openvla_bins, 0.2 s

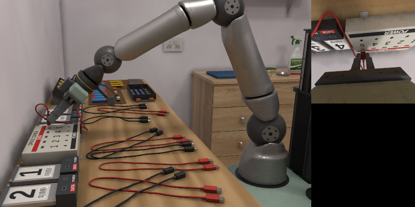R -287 38 900, -70 72 4, 20 25 -95, 15. Camera 335, 0 -97 -25

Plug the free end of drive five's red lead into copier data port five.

128 135 130 128 128 128 0
